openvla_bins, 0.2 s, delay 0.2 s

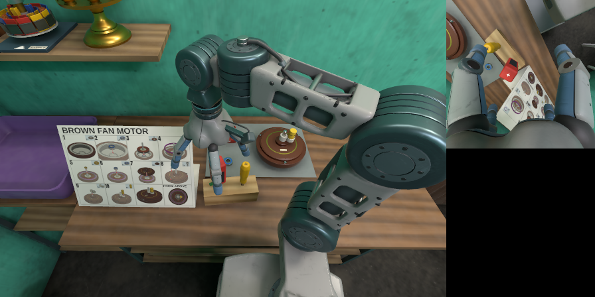R -31 23 554, 0 63 78, -98 16 -13, 160, tips 0 -93 157, 94 0 157, 0 93 157, -94 0 158. Base. Head 9 51. Camera 1555, 0 -63 -78

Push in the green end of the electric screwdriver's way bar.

126 137 129 127 134 136 255 128 128 128 128 128 128 128 128 128 128 128 128 128 128 128 128 128
